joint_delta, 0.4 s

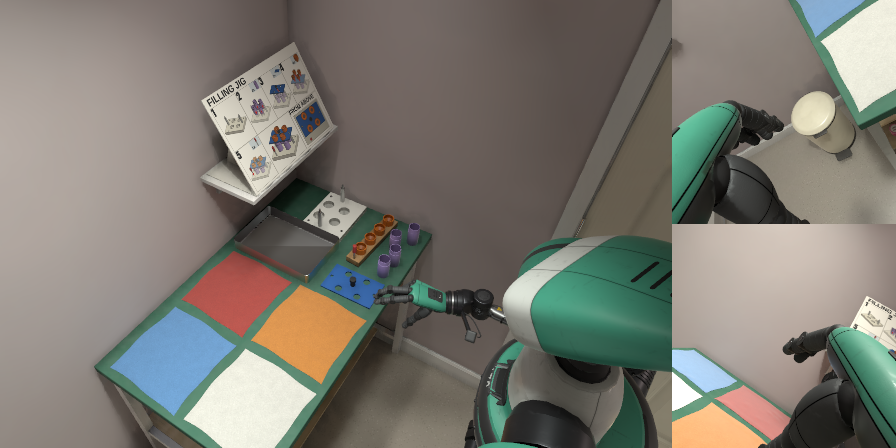R joints -43 3 19 127 -77 31 94, 346 -246 230, 70 27 -66, 65 15 74, 96, tips 15 -12 123, 23 106 124, 6 106 125, -10 40 66, -22 38 60. L joints 29 83 -60 129 29 -51 67, 378 277 204, 0 0 -100, -100 0 0, 96, tips 15 12 123, 21 -106 124, 4 -106 125, -13 -107 122, -28 -104 102. Torso joints 440. Base. Camera 168 492 1273, 30 -65 -70, -90 -43 1

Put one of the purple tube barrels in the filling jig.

R505502468448823381187500t500500500i500500500r500500501l500500500 L499499499499498501501500 T501
